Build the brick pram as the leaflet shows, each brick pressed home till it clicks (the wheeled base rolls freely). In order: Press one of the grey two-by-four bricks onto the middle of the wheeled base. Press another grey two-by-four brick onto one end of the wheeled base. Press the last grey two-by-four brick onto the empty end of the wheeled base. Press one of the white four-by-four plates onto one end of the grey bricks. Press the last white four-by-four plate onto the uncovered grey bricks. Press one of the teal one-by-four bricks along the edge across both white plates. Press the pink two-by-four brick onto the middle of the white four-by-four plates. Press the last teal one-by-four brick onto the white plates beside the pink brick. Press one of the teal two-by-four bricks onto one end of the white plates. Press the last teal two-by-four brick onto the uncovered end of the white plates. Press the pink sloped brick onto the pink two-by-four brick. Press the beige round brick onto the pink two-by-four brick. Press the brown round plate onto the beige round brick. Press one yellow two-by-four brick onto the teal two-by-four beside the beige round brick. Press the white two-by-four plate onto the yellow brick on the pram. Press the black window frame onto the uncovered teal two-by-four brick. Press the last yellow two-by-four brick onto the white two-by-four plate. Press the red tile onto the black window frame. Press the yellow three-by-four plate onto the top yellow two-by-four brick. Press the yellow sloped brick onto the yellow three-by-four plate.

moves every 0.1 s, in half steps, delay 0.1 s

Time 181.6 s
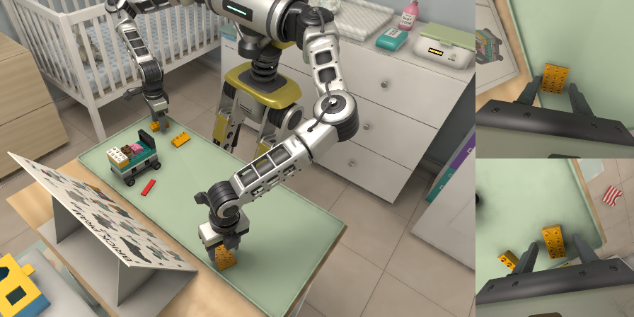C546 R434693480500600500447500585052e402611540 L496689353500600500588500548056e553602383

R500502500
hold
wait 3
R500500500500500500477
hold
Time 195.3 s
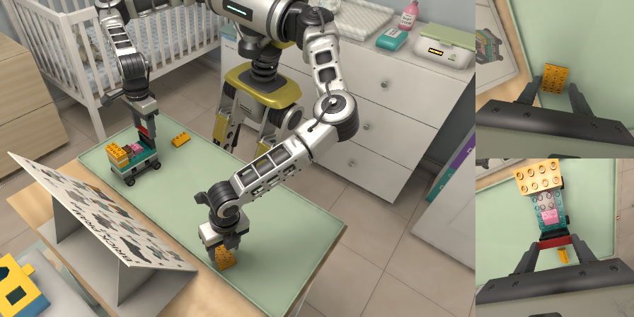C546 R434663438500600500427500569063e407601504 L496689353500600500588500548056e553602383

R500508500
R500510500
R500514500
R500518500
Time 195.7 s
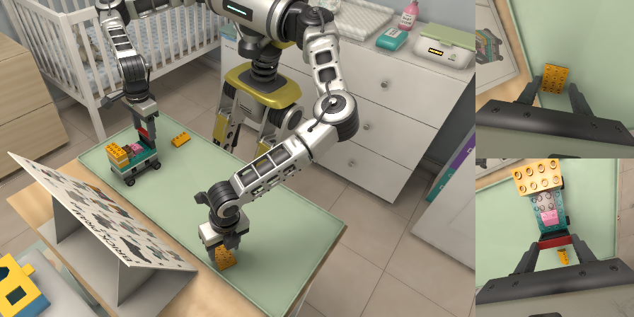C546 R434665437500600500427500569063e407601504 L496689353500600500588500548056e553602383

R500522500
R502522502
hold
R502524502
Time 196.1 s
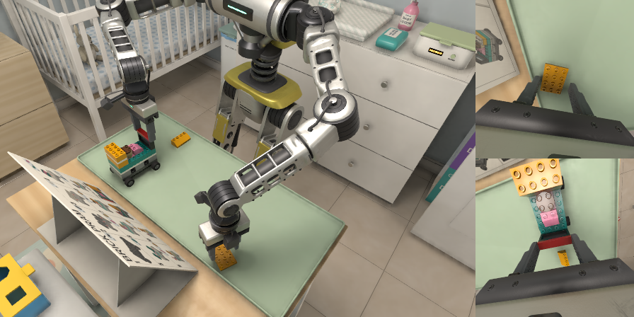C546 R434666437499600499427500569063e407602504 L496689353500600500588500548056e553602383

R502522502
R504516504
R504508504
R502504502
